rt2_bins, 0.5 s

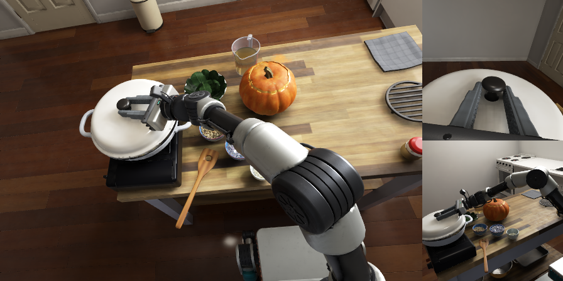R 598 547 233, 35 89 -30, 93 -37 1, 39. Camera 144 230 819, 46 9 -88, -6 -99 -13

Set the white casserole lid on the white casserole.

0 128 126 121 128 128 128 195
